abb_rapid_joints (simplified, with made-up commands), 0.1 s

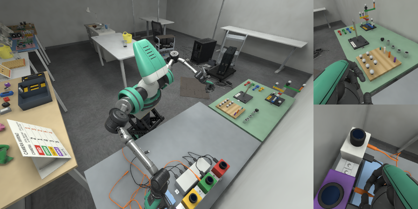R joints -38 130 24 63 -71 71 -62, 586 -547 975, 37 25 -90, -36 -85 -38, 0, tips 17 35 107, 19 55 109, 7 45 62, -10 43 56, -22 42 51. L joints 60 117 -55 131 -121 55 -69, 440 470 991, 44 -20 -88, -42 -91 -1, 14, tips 17 -27 107, 17 -68 108, 6 -43 74, -10 -40 66, -21 -39 59. Torso joints 212. Base. Camera 627 -661 1748, -44 60 -68, 79 61 2
T_ROB_R: MoveAbsJ [-37.9,130.0,23.7,63.2,-71.1,71.2,-61.8], v10, fine, tool0;
T_ROB_R: g_MoveTo 0.4;
T_ROB_R: Set_thumb [17.4,34.6,106.8];
T_ROB_R: Set_index [18.6,54.5,108.8];
T_ROB_R: Set_middle [6.6,45.4,62.3];
T_ROB_R: Set_ring [-10.4,42.9,55.7];
T_ROB_R: Set_little [-21.8,42.0,51.1];
T_ROB_L: MoveAbsJ [60.4,116.8,-54.5,130.7,-120.5,54.5,-69.1], v10, fine, tool0;
T_ROB_L: g_MoveTo 13.5;
T_ROB_L: Set_thumb [16.7,-27.0,106.5];
T_ROB_L: Set_index [17.3,-67.9,108.2];
T_ROB_L: Set_middle [6.0,-43.2,73.8];
T_ROB_L: Set_ring [-9.8,-40.0,66.4];
T_ROB_L: Set_little [-21.5,-39.4,59.0];
Set_torso [211.5];
Set_base [0.0,0.0,0.0];

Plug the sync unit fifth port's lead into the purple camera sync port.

T_ROB_R: MoveAbsJ [-38.3,130.0,23.7,62.9,-71.0,71.1,-62.0], v20, fine, tool0;
T_ROB_R: g_MoveTo 0.0;
T_ROB_R: Set_thumb [20.7,55.7,93.8];
T_ROB_R: Set_index [22.7,35.6,95.0];
T_ROB_R: Set_middle [6.6,45.4,63.3];
T_ROB_R: Set_ring [-10.6,43.0,55.4];
T_ROB_R: Set_little [-21.2,42.0,51.4];
T_ROB_L: MoveAbsJ [60.4,116.7,-54.4,130.7,-120.5,54.7,-69.0], v10, fine, tool0;
T_ROB_L: Set_thumb [16.8,-27.1,106.5];
T_ROB_L: Set_index [17.1,-68.1,108.2];
T_ROB_L: Set_middle [6.0,-43.2,74.0];
T_ROB_L: Set_ring [-9.8,-39.9,66.4];
T_ROB_L: Set_little [-21.5,-39.4,58.8];
Set_base [-0.1,-0.2,0.0];
